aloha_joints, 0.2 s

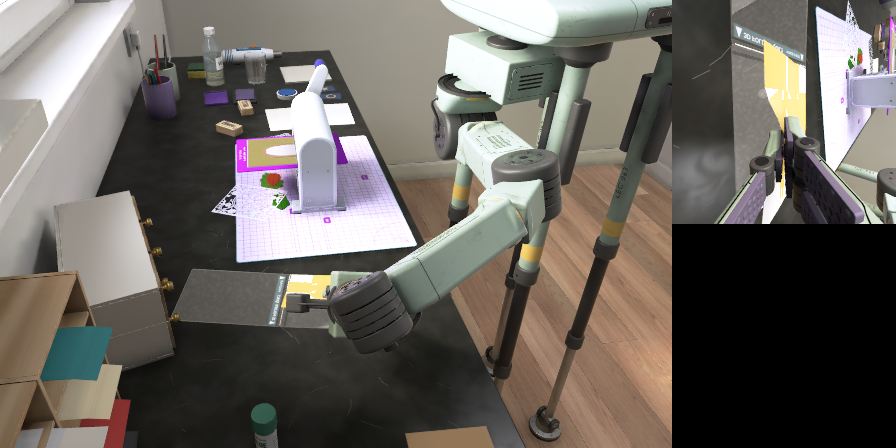R joints -75 103 101 57 26 113 31, 636 298 947, -16 -77 -62, -27 -57 78, 0. Torso joints 605. Camera 877 873 1507, -32 -77 -56, -92 38 0
[-1.315, 1.800, 1.761, 0.993, 0.461, 1.979, 0.543, 0.00, 0.605]

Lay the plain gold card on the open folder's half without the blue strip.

[-1.311, 1.784, 1.767, 0.985, 0.478, 1.973, 0.556, 0.00, 0.605]
